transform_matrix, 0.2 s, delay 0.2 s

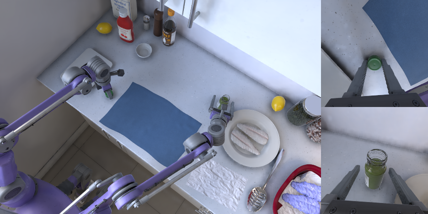R 791 -365 32, 85 23 -47, 26 -97 0, 80. L 500 100 15, 0 0 -100, -47 -88 0, 38. Camera 225 -373 1108, 31 20 -93, 59 -81 3
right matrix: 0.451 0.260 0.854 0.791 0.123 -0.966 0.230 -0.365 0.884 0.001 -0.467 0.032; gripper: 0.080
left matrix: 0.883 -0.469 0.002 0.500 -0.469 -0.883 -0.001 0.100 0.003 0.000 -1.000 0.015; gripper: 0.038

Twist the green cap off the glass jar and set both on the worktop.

right matrix: 0.452 0.261 0.853 0.749 0.124 -0.965 0.230 -0.376 0.883 0.002 -0.468 0.059
left matrix: 0.883 -0.469 0.003 0.500 -0.469 -0.883 -0.001 0.100 0.003 0.000 -1.000 0.014; gripper: 0.060
